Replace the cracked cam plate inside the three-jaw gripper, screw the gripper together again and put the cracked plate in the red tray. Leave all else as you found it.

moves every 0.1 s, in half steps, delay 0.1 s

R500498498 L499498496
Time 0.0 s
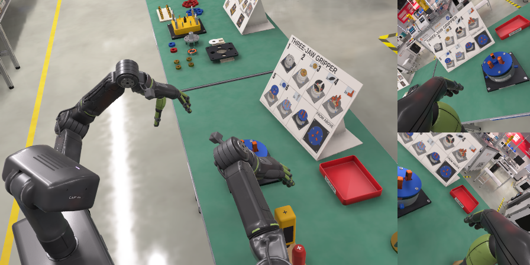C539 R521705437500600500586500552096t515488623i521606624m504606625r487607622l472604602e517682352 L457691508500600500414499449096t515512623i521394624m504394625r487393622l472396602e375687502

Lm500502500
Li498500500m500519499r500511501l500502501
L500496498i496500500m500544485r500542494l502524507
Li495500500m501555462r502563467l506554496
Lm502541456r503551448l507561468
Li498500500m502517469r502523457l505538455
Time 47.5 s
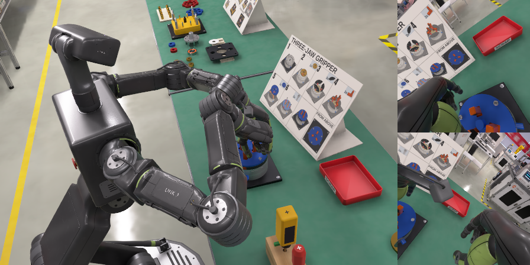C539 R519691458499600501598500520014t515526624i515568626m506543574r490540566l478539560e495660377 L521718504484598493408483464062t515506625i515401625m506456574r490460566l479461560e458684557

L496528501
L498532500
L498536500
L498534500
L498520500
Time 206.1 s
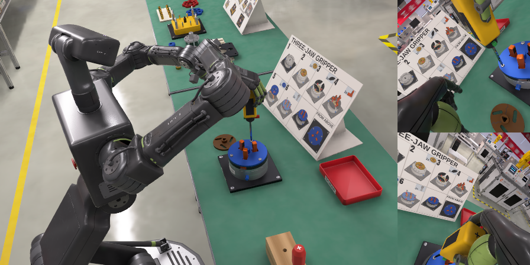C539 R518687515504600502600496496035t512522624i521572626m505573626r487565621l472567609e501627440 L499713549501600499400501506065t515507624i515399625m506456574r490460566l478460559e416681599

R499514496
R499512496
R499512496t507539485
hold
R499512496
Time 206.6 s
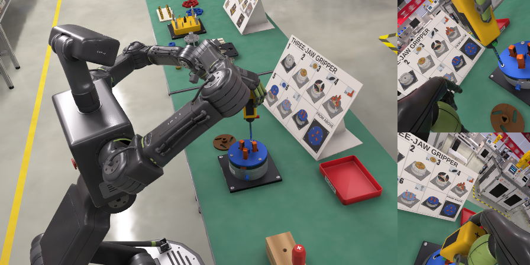C539 R518687515504600502600496496035t513522624i521572626m505573626r487565621l472567609e501627440 L499713549501600499400501506065t515507624i515399625m506456574r490460566l478460559e416681599

hold
R499512496
Rt513538486m499481493
R496512493t519537486i498476492m498479493
R496512493t523538486i498478493
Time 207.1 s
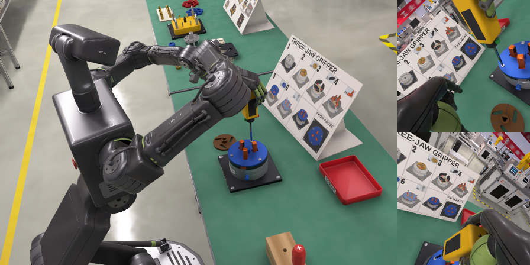C539 R518687516505600503600495498033t500524622i522569625m506575626r487565621l472567609e501628440 L499713549501600499400501506065t515507624i515399625m506456574r490460566l478460559e416681599

Rt525538486
Rt527539486
hold
Rt528540485
hold
R499512494498498502500
R499510494498484502500
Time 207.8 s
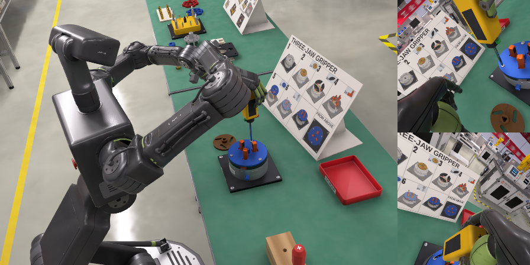C539 R518687516505600503600495499034t501523622i523569625m506575626r487565621l472567609e501628439 L499713549501600499400501506065t515507624i515399625m506456574r490460566l478460559e416681599

R499510494498476502500
R499508494500472502500
R499508496500470502500t524541483i497477492m499481493
R500508498500470502500
R500506498498470500500
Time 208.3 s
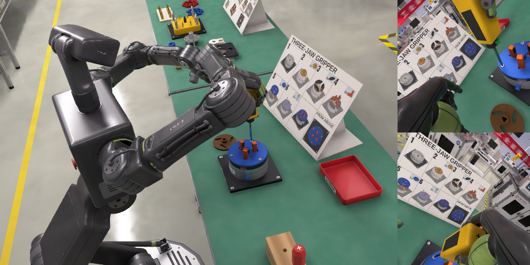C539 R518687515503600503596496527036t512521624i521571626m504573625r487565621l472567609e504630430 L499713548501600499400501506065t515507624i515399625m506456574r490460566l478460559e416681599

R500506498500470500500m500484494
R498504498500470500500
R498504498500468500500
R498502500500468500500t509541483m501487495
R498500498500468500500t505540484
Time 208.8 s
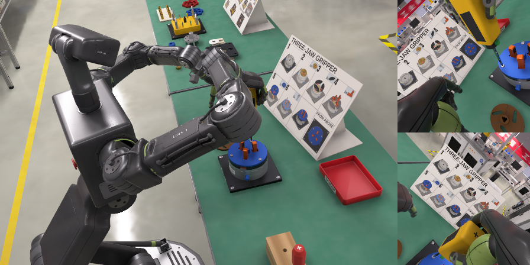C539 R518687515502600504583496555034t523522624i519572626m503569624r487565621l472567609e506635422 L499713548501600499400501506065t515507624i515399625m506456574r490460566l478460559e416681599

R498500498500476500500
Rt499539484m501490496
R498500498502498500500t496539485i502473492
Rt494539485
hold
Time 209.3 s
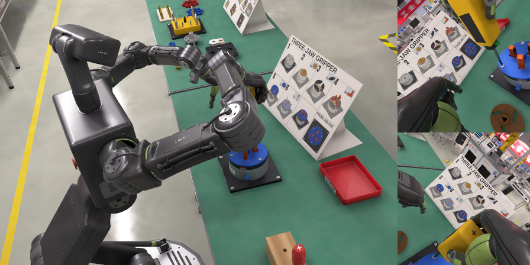C539 R518687515502600504575496566033t526522624i519573626m503568624r487565621l472567609e507637419 L499713549501600499400501506065t515507624i515399625m506456574r490460566l478460559e416681599

R498496500500498500500t494539485i500473491 L496516491t500489500i500514501
R498492502502496500500 L492550479
R498482502t496539484m501487495 L486574470t500490500i500512500
R498466500502498500500e493486497 L483580467t500491499i500509499
R502444489e487478488 L483580465502500500500t500489500i500510500
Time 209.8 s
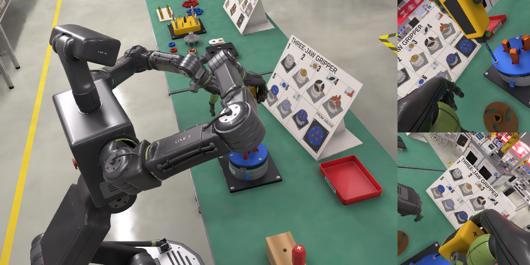C539 R518687515501600504574497568035t519522624i520573626m503571625r487565621l472567609e506636419 L498725544501600499400501506046t515496625i515414626m506456574r490460566l478460559e416688598

R510426469502500498500t502540484i500474492m501487496 L483580465t500489500i500505500
R519442445500502498500 L486560472t500496500i500505500
R531466424498504500500 L493528487t500498500
R539488412496504501500 Lt500498500
R539494410498504500500t505540484m501485495 Li500504500
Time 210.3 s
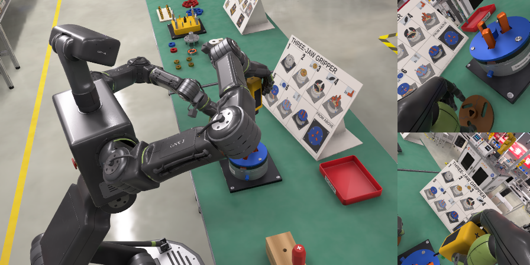C539 R522674505502600504574495567035t516522624i520573626m504572626r487565621l472567609e504634409 L494740538501600500400501506031t515486625i515423625m506456574r490460566l478460559e416695595

R526494429498502498500 Lt501489498i501512498m500500498r500500498l501500499
R509494465 Lt500496500i500504500m500500499r501500500l501501500
Lt500501500i500496500m500500501r500500501
R497496505 Lm500500501
Rt505540483e498494502
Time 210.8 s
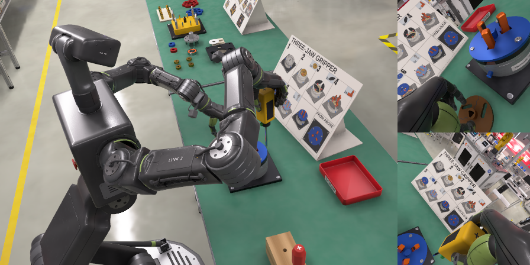C539 R528673490503600503575496566035t518522624i520573626m504572625r487565621l472567609e502639397 L495740538501600500400501506022t515480624i515428625m506456574r490460565l479461559e416695595

hold
hold
hold
hold
hold
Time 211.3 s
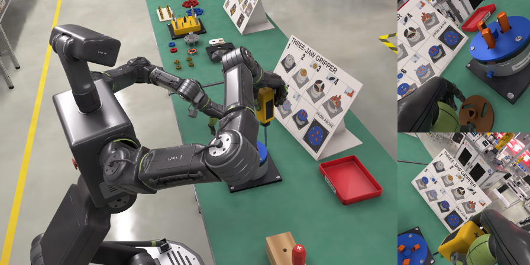C539 R529673491503600503575496566035t520522624i520573626m504571625r487565621l472567609e501638398 L495740538501600500400501506028t515483624i515424625m506456574r490460566l479461559e416695595

hold
hold
L500510500498498500500t500495500i500504500
L500522500
L498524500i500504500
L498520500t500492499i500507499m500500499r500500499
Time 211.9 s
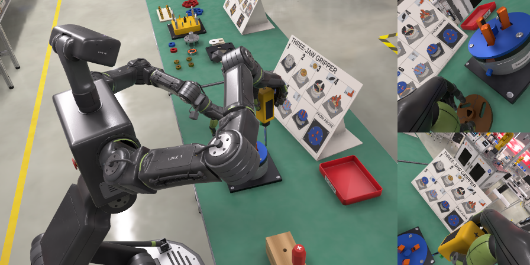C539 R529673491503600503575496566035t520522624i520573626m504571625r487565621l472567609e501638398 L495743538501600499400501505021t515478624i515427625m506456574r490460566l479461559e415697595

Lt500499500i500501500m500500501r500499500
Lt501492499i501507499m500500499r500500499l500499499
Lt500503501i500498501m500500501r500500501l500499500
Ll500500501
Lt499497501i499502501
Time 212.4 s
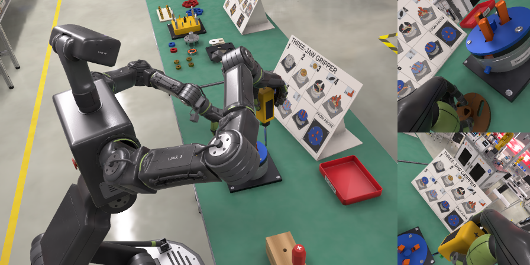C539 R529673491503600503575496566035t520522624i520573626m504571625r487565621l472567609e501638398 L495745538501600499400501505017t515475625i516430625m506457574r490460566l479461559e415698595

hold
Rt501540484m500487495 Lt500493500i500506500
Lt500493500i500506500
L498500500t500498499i500506500
Li500506500
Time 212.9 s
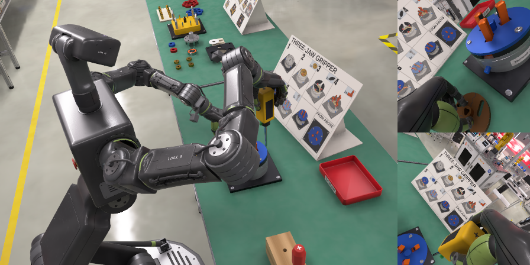C539 R528673491503600503575496566035t520522624i520573626m503571625r487565621l472567609e501638398 L495745538501600499400501505009t515470625i515437626m506457574r490460567l479461560e415698595

Lt501491498i501506498m500500499r500500499l500500499
Lt501482495i502514495m500500497r500500497l500500498
Lt503474491i504521491l501500497
Lt503473490i504522491m500500497r500500497
L498496500m500500497r500500497l501499497
L500482498t502475491i504522491m500500497r500500497
